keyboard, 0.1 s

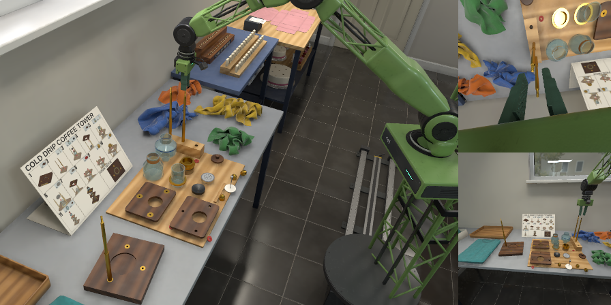R -92 850 1451, 0 100 0, -24 0 -97, 26. Base. Camera 1189, 7 63 78, 99 -10 0

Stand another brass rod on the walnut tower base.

> f14 w1
